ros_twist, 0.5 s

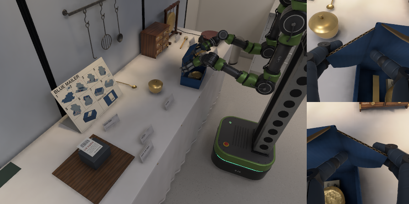R 592 -124 170, 80 -6 -60, -7 -100 0, 46, tips 0 -26 146, 12 32 146, -12 42 146. L 596 117 169, 80 2 -60, 3 -100 0, 49, tips 0 29 146, 12 -33 147, -12 -41 147. Base. Camera 316 1402 1006, 27 -69 -67, -93 -38 1

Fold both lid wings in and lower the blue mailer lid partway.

right_twist: {linear: {x: -0.015, y: 0.017, z: 0.000}, angular: {x: -0.03, y: -0.08, z: -0.35}}
right_gripper: {position: 0.037}
right_thumb: {thumb_x: 0.000, thumb_y: 0.015, thumb_z: 0.000}
right_index: {index_x: 0.000, index_y: 0.002, index_z: 0.003}
right_middle: {middle_x: 0.000, middle_y: 0.003, middle_z: 0.002}
left_twist: {linear: {x: -0.016, y: -0.018, z: -0.001}, angular: {x: 0.03, y: -0.10, z: 0.34}}
left_gripper: {position: 0.040}
left_thumb: {thumb_x: 0.000, thumb_y: -0.013, thumb_z: 0.000}
left_index: {index_x: 0.000, index_y: -0.004, index_z: 0.000}
left_middle: {middle_x: 0.000, middle_y: 0.000, middle_z: 0.000}
cmd_vel: {linear: {x: 0.000, y: 0.000}, angular: {z: 0.000}}
